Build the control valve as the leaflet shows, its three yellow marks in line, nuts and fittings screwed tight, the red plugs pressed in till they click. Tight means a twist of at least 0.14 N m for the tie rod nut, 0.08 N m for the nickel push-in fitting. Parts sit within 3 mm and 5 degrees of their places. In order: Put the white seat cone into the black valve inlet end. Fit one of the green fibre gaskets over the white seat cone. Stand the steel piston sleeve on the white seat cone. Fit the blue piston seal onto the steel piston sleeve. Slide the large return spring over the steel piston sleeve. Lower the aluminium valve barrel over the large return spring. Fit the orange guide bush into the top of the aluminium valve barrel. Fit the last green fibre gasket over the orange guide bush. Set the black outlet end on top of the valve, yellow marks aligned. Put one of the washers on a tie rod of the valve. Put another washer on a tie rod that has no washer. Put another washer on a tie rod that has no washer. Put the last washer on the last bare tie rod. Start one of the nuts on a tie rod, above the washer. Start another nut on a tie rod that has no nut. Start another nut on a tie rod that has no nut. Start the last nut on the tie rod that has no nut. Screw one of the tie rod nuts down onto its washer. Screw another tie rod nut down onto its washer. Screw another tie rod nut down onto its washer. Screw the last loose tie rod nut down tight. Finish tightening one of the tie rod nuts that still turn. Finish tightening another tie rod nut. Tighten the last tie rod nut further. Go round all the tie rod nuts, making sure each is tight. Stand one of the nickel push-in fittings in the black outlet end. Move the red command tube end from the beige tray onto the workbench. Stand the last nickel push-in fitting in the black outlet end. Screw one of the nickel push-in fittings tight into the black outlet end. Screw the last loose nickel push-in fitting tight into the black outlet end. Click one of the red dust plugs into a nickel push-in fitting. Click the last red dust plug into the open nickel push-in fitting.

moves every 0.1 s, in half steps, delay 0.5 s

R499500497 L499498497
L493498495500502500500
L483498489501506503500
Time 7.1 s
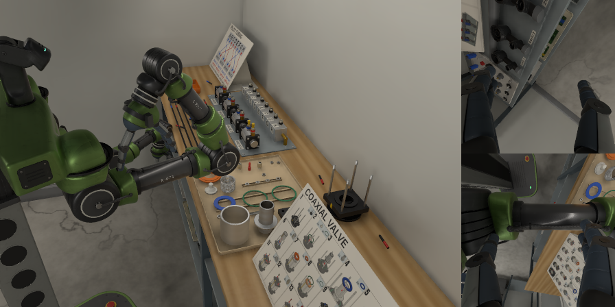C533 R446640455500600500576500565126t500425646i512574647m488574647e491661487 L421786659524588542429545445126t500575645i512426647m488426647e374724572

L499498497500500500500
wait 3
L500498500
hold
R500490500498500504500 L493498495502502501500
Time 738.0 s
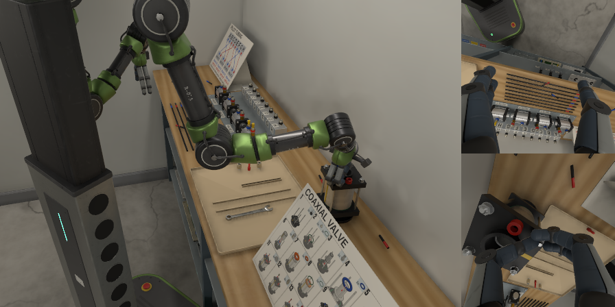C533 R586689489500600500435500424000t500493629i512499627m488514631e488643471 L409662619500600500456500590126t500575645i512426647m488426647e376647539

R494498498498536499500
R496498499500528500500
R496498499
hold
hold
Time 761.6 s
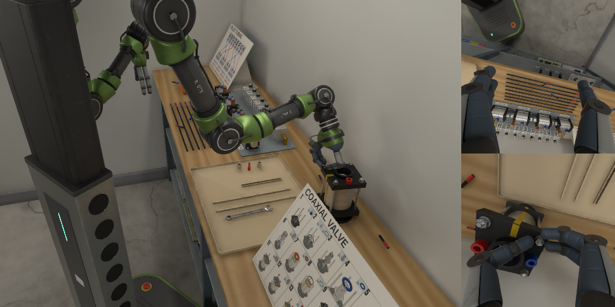C533 R580688510499600501437499578012t500485629i512513630m488516631e493640485 L409662619500600500456500590126t500575645i512426647m488426647e376647539

hold
hold
hold
hold
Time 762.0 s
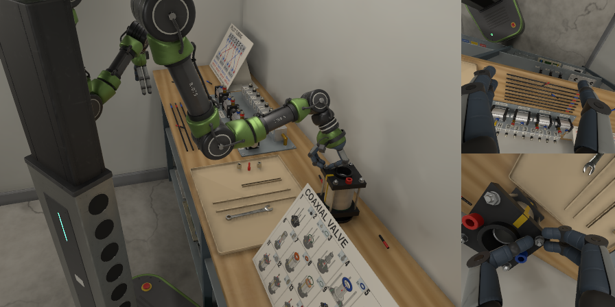C533 R580689510499600500413500549013t500485629i512514630m488515630e487643482 L409662619500600500456500590126t500575645i512426647m488426647e376647539

hold
Rt500504500i500495500m500495500
hold
Rt500504500m500495500
Rt500505500i500495500m500500499
Ri500495500m500500499
Rt500504500i500495500
Rt500501499i500500499m500498499
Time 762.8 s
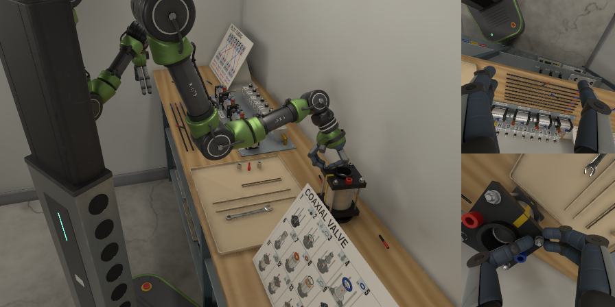C533 R580689510500600500412500547012t500485629i512514630m488514631e487643481 L409662619500600500456500590126t500575645i512426647m488426647e376647539

R499500497t500506495i500496497m500493497
Rt500511491i500493494m500488494
Rt500512491i500492495m500487493
R498498499500506500500t500509494i500497498m500489495
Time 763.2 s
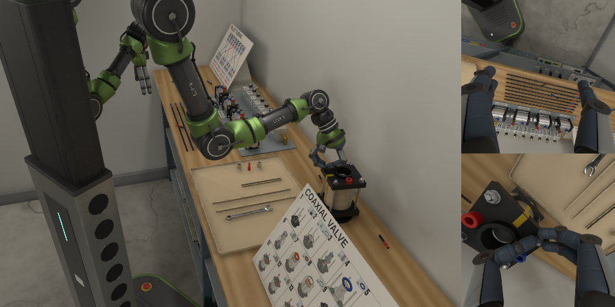C533 R580689510500600500412500547002t500491629i512508631m488512631e487643481 L409662619500600500456500590126t500575645i512426647m488426647e376647539

R496498499500518500500t500506496i500500501m500491496
R496498499500530500500
R496498501501538498500
R496498501501540498500
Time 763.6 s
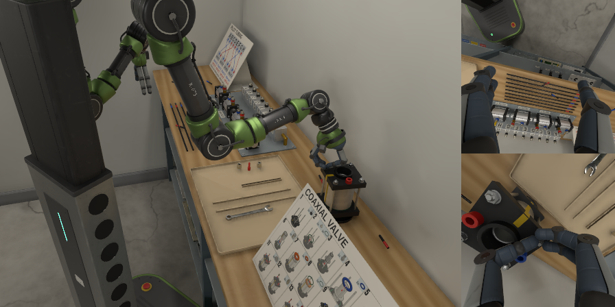C533 R580689510500600500412500547000t500492628i512503628m488513631e487643481 L409662619500600500456500590126t500575645i512426647m488426647e376647539

R496498501500542500500
R496498501500542500500
R497498501500544500500
R497498501500536500500
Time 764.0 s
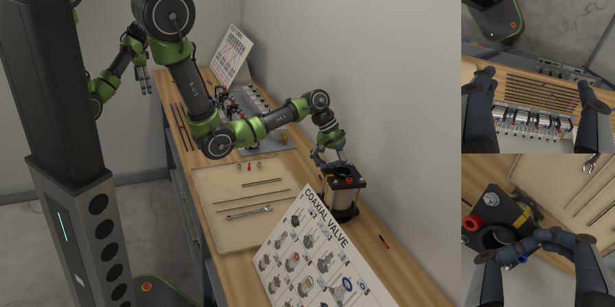C533 R580689510500600500415500553000t500492628i512502628m488513631e488643482 L409662619500600500456500590126t500575645i512426647m488426647e376647539

R497498501500524500500
Rt500508495i500498499m500489495
Rt500507496i500499499m500490495
hold
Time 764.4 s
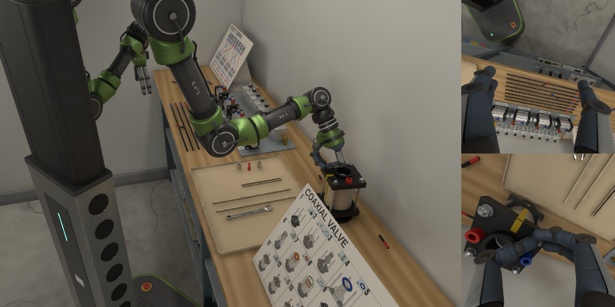C533 R580689510500600500428500570000t500492628i512502628m488513631e490642484 L409662619500600500456500590126t500575645i512426647m488426647e376647539

hold
R498500499500518500500
R497498501500534500500
R497498501500550500500
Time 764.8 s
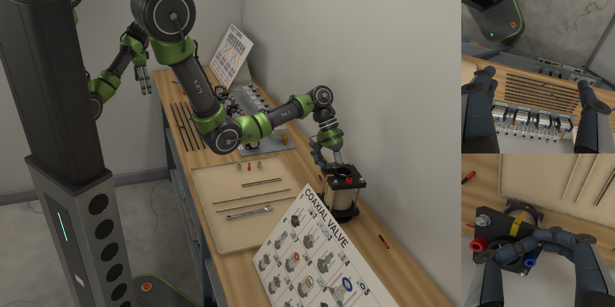C533 R579689510500600500440500580000t500492628i512502628m488513631e492641485 L409662619500600500456500590126t500575645i512426647m488426647e376647539

R497498501500556500500m500489494
R497498503500558500500
R497500503500556500500t500509494i500497498m500488493
R497500501500542500500t500511493i500496498m500486493
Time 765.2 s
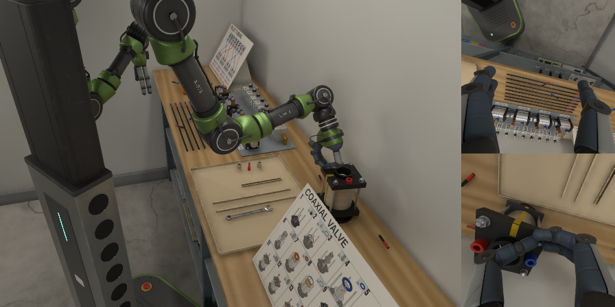C533 R579689510500600500444500583000t500492629i512502628m488513631e492641485 L409662619500600500456500590126t500575645i512426647m488426647e376647539

Rt500509494i500497498m500488493
Rt500511493i500497498m500486493
Rt500512491i500496497m500485491
Rt500514490i500494496m500483490
